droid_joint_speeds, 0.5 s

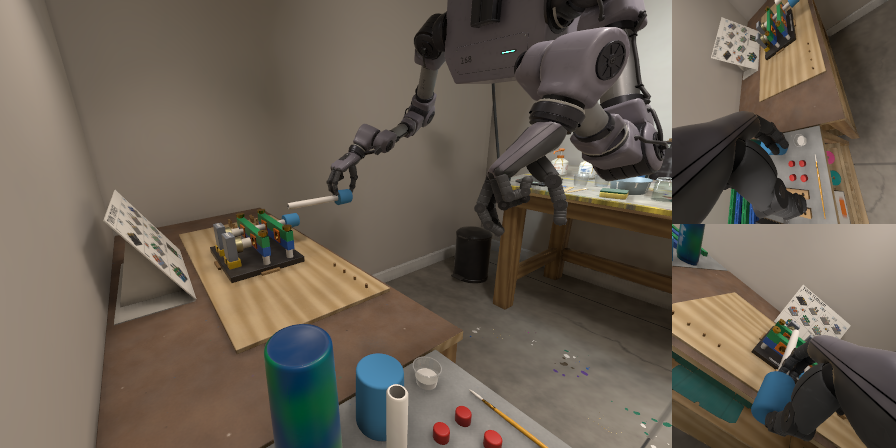R joints -42 36 124 4 -39 33, 310 -377 201, 11 -1 -99, 99 -1 11, 49, tips 15 15 124, 23 79 125, 5 79 125, -12 43 56, -28 40 50. L joints 9 20 119 31 -103 -49, 450 342 298, 4 38 -93, -52 80 30, 65, tips 15 -7 125, 24 -86 125, 5 -87 125, -11 -40 66, -27 -37 60. Torso joints 796. Base. Camera 931 582 466, -49 -81 -32, -84 53 -5

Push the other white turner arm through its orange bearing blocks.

[0.10, -0.19, -0.20, 0.07, 0.10, -0.26, 0.64, 0.002, -0.002, 0.002, 0.000, 0.000, 0.000, 0.000, 0.000, 0.000, 0.000, 0.000, 0.000, 0.000, 0.000, 0.000, 0.00, 0.00, 0.00, 0.00, 0.00, 0.00, 0.33, 0.000, 0.000, 0.000, 0.000, 0.000, 0.000, 0.000, 0.000, 0.000, 0.000, 0.000, 0.000, 0.000, 0.000, 0.000, 0.000, 0.000, 0.001, 0.000]
